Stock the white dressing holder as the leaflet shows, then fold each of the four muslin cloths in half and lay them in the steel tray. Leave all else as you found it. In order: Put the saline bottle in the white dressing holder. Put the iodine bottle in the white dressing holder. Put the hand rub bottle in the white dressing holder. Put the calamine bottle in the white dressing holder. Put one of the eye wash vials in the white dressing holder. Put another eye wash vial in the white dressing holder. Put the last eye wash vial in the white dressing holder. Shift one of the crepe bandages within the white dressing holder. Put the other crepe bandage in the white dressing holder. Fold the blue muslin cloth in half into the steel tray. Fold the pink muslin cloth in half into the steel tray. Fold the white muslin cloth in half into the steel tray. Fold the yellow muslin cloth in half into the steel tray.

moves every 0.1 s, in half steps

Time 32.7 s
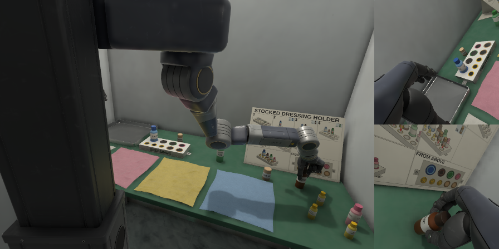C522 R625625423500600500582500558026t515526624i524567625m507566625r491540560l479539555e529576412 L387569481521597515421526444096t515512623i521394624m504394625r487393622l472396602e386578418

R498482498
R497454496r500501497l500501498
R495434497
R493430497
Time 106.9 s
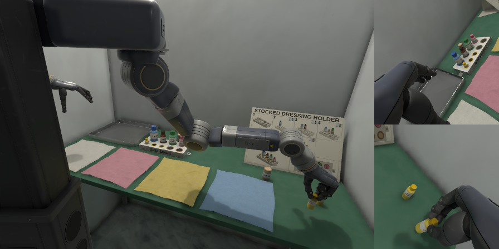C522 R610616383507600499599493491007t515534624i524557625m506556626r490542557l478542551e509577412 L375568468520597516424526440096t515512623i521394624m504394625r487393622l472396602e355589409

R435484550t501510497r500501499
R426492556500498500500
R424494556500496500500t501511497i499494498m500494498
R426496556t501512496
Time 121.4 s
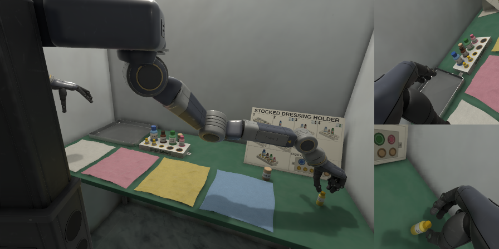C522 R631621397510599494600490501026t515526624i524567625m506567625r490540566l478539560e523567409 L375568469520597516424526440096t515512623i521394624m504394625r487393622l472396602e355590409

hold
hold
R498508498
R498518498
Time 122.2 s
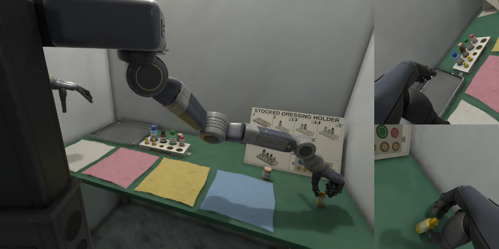C522 R631627397510599494600490501026t515526624i524567625m506567625r490540566l478539560e523568408 L375568469520597516424526440096t515512623i521394624m504394625r487393622l472396602e355590409

hold
hold
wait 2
R500496498
R500494498
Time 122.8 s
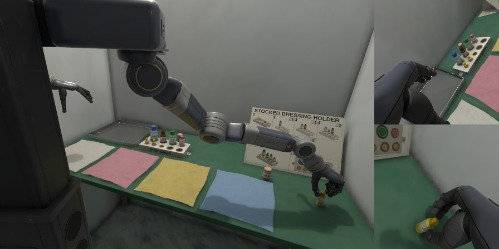C522 R631626397510599494600490501026t515526624i524567625m506567625r490540566l478539560e523568408 L375568469520597516424526440096t515512623i521394624m504394625r487393622l472396602e355590409

hold
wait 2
Rt500505500i500495500m500495500
hold
Rt500505500i500495500m500495500
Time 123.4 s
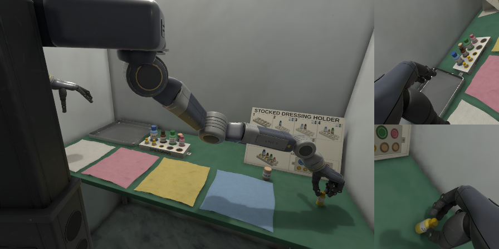C522 R631626397510599494600490501019t515530624i524564625m506564626r490540566l478539560e523568408 L375568469520597516424526440096t515512623i521394624m504394625r487393622l472396602e355590409

Rt500504500i500495500m500494500
Rt500504500i500495500m500495500
Rt500504500i500495500m500494500
Rt500505500i500495500m500494500
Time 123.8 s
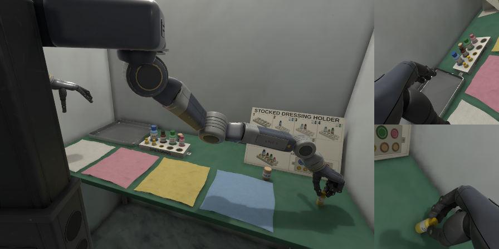C522 R631626397510599494600490501010t515533625i524558626m506558626r490540566l478539560e523568408 L375568469520597516424526440096t515512623i521394624m504394625r487393622l472396602e355590409

Rt500501499i500499499m500499499
Rt501506498i499498499m500498498r500500499l501500499
Rt501511496i499496498m499496497r500500497l501500497
Rt501513496i499495498
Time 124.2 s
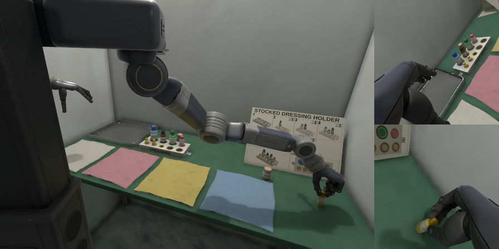C522 R631626397510599494600490501008t515534624i524558625m506557625r490540565l479539559e523568408 L375568469520597516424526440096t515512623i521394624m504394625r487393622l472396602e355590409

Ri499494498m499495498r500500497l501500497
Rt501511497m500495498r500500497l501500497
Rt501510497
Ri498494498r500500497l500500498
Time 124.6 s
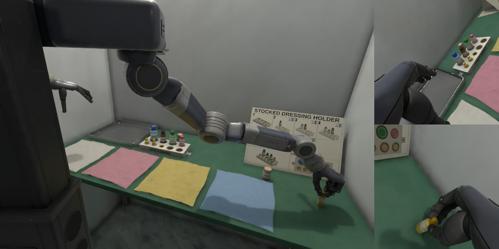C522 R631626397510599494600490501006t515536624i524558625m506556625r490540561l479539555e523568408 L375568469520597516424526440096t515512623i521394624m504394625r487393622l472396602e355590409

hold
Rr500501497l500500498
R498484498
R496462499e499490516
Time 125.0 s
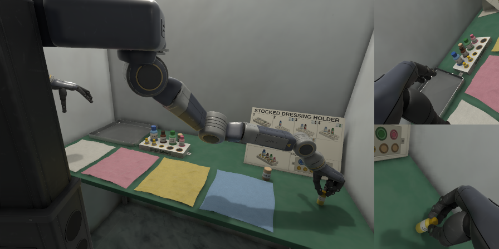C522 R630624397510599494600490501006t515536624i524558625m506556625r490541558l479539553e523568408 L375568468520597516424526440096t515512623i521394624m504394625r487393622l472396602e355590409

R494446499r500501499l500501499
R490444500
R473452508
R447464521r499501499l500501499
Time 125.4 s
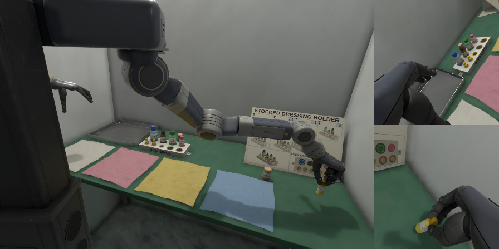C522 R626613399510599494599490501006t515536624i524558625m506556625r490541557l479540552e521567413 L375568468520597516424526440096t515512623i521394624m504394625r487393622l472396602e355589408

R427480531
R417488535
R413494536
R412498538e420536516
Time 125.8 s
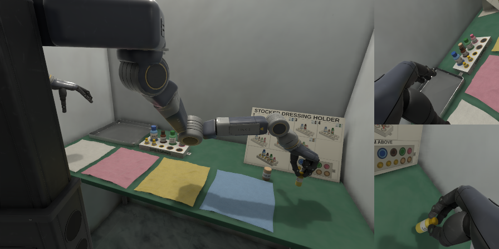C522 R608611407510599494599490501006t515536624i524558625m506556625r490542556l478541551e505576419 L375568469520597516424526440096t515512623i521394624m504394625r487393622l472396602e355589408

R413500536500498502500e420534510
R413498536
R412498538
R412498538
